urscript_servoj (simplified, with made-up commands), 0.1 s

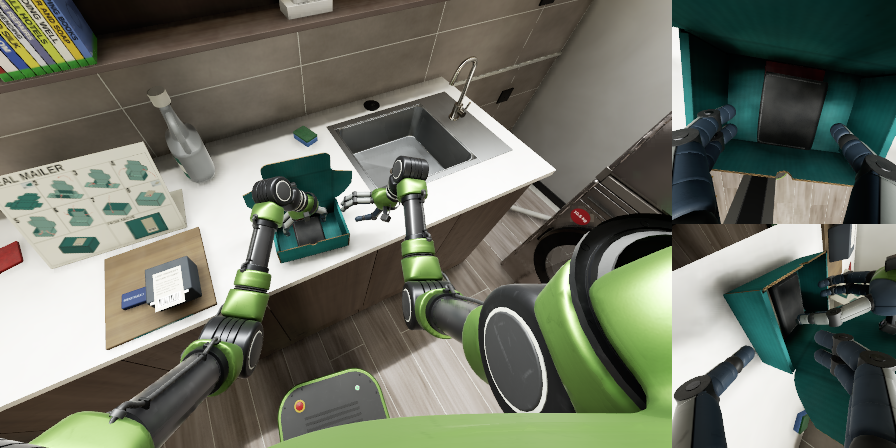R joints 15 18 88 16 -105 -85, 595 -207 1012, 21 79 -57, 15 55 82, 66, tips 0 -42 146, 12 42 147, -12 41 147. L joints -23 23 82 31 -79 117, 603 -52 992, 14 2 -99, 10 -100 0, 104, tips 0 61 145, 12 -60 147, -12 -60 147. Torso joints 749. Base. Camera 104 -21 1742, 53 -14 -84, -26 -97 0
right: servoj([0.2535, 0.3107, 1.5275, 0.2732, -1.8285, -1.4880])
right: rq_move(121)
right: set_thumb([0.000, -0.042, 0.146])
right: set_index([0.012, 0.042, 0.147])
right: set_middle([-0.012, 0.041, 0.147])
left: servoj([-0.4019, 0.4067, 1.4280, 0.5494, -1.3789, 2.0375])
left: rq_move(44)
left: set_thumb([0.000, 0.061, 0.145])
left: set_index([0.012, -0.060, 0.147])
left: set_middle([-0.012, -0.060, 0.147])
set_torso([0.749])
set_base([0.000, 0.000, 0.0000])

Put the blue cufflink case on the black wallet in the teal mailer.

right: servoj([0.2530, 0.3101, 1.5290, 0.2729, -1.8290, -1.4873])
right: set_thumb([0.000, -0.042, 0.145])
left: servoj([-0.3460, 0.3095, 1.6491, 0.4537, -1.4071, 2.2496])
left: set_thumb([0.000, 0.062, 0.145])
set_base([0.000, 0.000, -0.0001])
